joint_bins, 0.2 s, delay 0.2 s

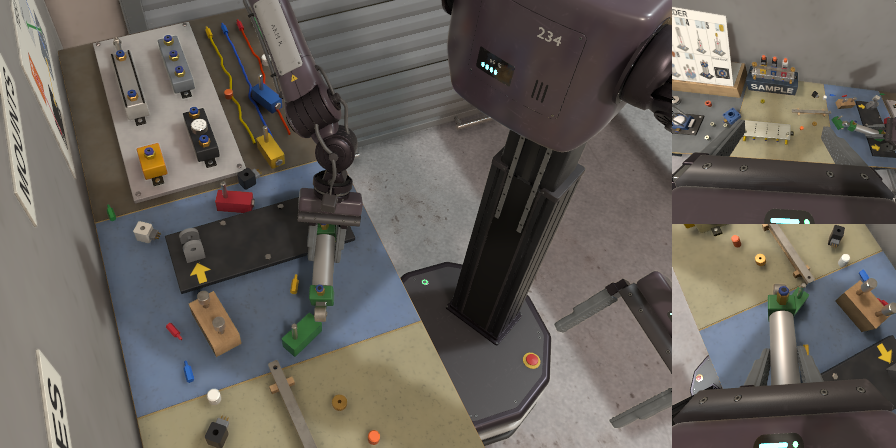R joints 69 65 -114 125 -24 -38 -99, 384 -159 115, 41 23 -88, 65 -75 10, 37. L joints -35 72 65 130 -72 9 -85, 451 324 451, 65 -38 -66, -46 -89 5, 110. Torso joints 905. Base. Camera 893 322 1189, -43 -39 -81, -67 74 1

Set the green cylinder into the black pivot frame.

125 137 131 129 119 103 171 0 128 128 128 128 128 128 128 255 128 128 128 128
